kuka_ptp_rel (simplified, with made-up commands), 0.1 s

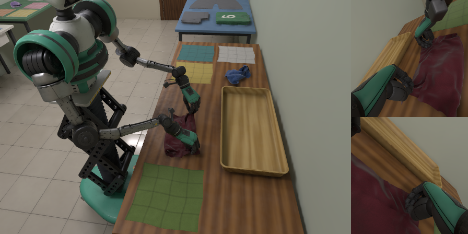R joints 14 14 -35 83 -4 -53 37, 498 -85 792, 5 0 -100, 100 7 5, 0, tips 16 45 120, 21 55 123, 4 58 123, -12 57 122, -28 59 110. L joints 14 26 -26 93 40 -59 -19, 472 128 847, -1 0 -100, -75 66 0, 0, tips 14 -47 122, 21 -55 125, 4 -56 125, -13 -51 122, -28 -53 110. Torso joints 380. Base. Camera 575 -858 1680, -14 74 -66, 99 15 -3

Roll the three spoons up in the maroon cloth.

R: PTP_REL {A1 -0.27, A2 0.12, A3 0.01, A4 0.28, A5 -0.09, A6 0.00, A7 0.07}
R: SET_thumb({thumb_x 0.2, thumb_y 5.1, thumb_z -1.8})
R: SET_index({index_x -1.0, index_y -2.9, index_z -1.0})
R: SET_middle({middle_x 0.0, middle_y -1.8, middle_z -1.0})
R: SET_ring({ring_x 0.0, ring_y -1.4, ring_z 0.1})
R: SET_little({little_x -0.1, little_y -2.1, little_z 0.0})
